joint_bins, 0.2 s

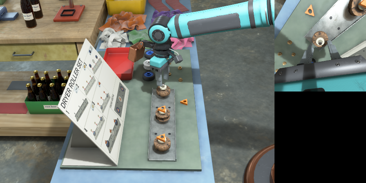R joints 4 2 103 0 74 16, 672 -48 104, 0 0 -100, 35 94 0, 43. Camera 453 1031 882, 23 -76 -60, -97 -24 -7

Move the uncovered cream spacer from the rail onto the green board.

128 129 132 128 123 128 99
